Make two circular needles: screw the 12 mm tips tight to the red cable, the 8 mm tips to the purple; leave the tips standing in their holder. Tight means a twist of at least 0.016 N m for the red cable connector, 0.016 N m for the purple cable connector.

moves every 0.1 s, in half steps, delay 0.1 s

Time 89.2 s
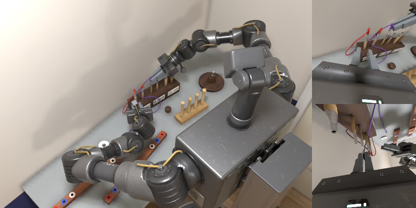C550 R498770516425557467540500409007e610711527 L481779486481538591598501520021e433745387

L563506566531492506500
L565506567527492506500
L559506562519494504500e592536557
L547506550510496503500e565516544
L535506536
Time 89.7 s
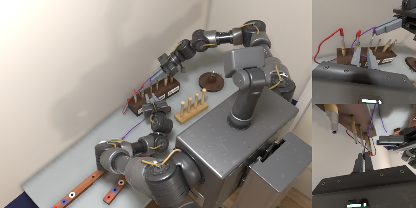C550 R498770516425557467540500409007e610711527 L498781503475519595597500526021e460759406

L522506522502500501500
hold
hold
hold
hold
L499500502
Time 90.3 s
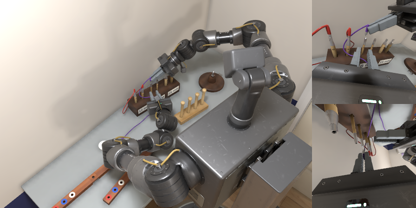C550 R498770516425557467540500409007e610712527 L500781506475518595597500526021e463760408

L496504511
L492508526
L490512538
L489512544
L490510542
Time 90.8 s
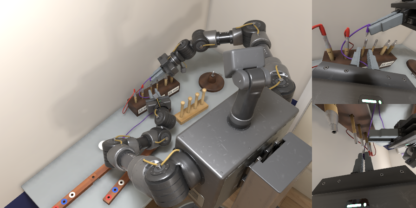C550 R498770516425557467540500409007e610712527 L499783511474518595597500526021e464760409

L490506538
L492506526
L496502516
L499502506
hold
